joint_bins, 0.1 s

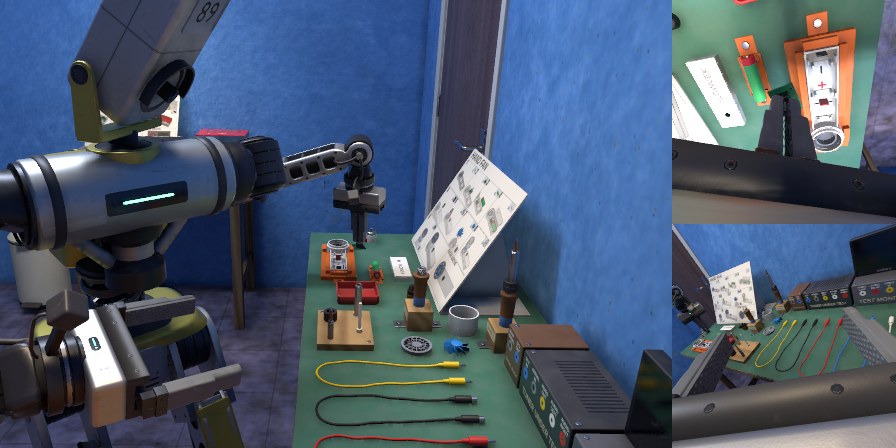R joints 21 36 -11 121 -70 62 -33, 386 -70 259, 12 99 -7, 97 -13 -19, 110. L joints -67 17 92 120 -111 106 -113, -37 560 98, -4 9 -99, -91 -43 0, 4. Torso joints 377. Base. Camera 855 -312 570, -70 63 -33, 66 75 2

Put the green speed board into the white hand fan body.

128 128 128 128 128 128 128 255 132 119 132 120 124 125 100 0 128 128 128 128
